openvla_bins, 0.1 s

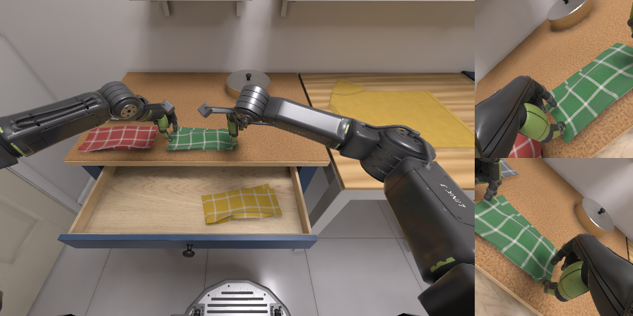R -17 -69 639, -9 65 76, -17 -76 63, 18, tips 15 24 125, 15 69 125, 7 44 74, -10 40 66, -21 39 59. L -218 -83 659, 8 65 76, -18 76 -63, 17, tips 15 -24 125, 15 -69 125, 6 -43 74, -10 -40 66, -21 -39 60. Base. Head 0 50. Camera 1306, 0 -64 -77

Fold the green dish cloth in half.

128 128 128 128 128 128 48 128 128 128 128 128 128 128 128 128 128 128 128 128 128 128 128 125 133 128 128 128 45 128 128 128 128 128 128 128 128 128 128 128 128 128 128 128 128 128 128 128 128
